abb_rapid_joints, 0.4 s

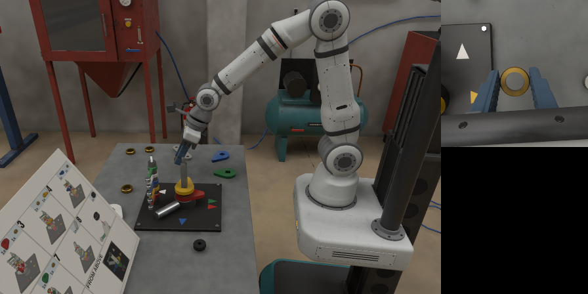R joints -5 10 122 5 23 -9, 557 48 903, 42 7 -90, 17 -99 0, 35. Torso joints 366. Camera 314 931 1434, 11 -87 -48, -99 -13 1
MoveAbsJ [-4.7,9.7,122.4,5.0,22.8,-9.3], vmax, fine, tool0;
g_MoveTo 35.3;
Set_torso [366.3];

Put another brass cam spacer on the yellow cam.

MoveAbsJ [-14.9,2.7,116.8,-4.1,35.5,7.9], vmax, fine, tool0;
g_MoveTo 30.5;
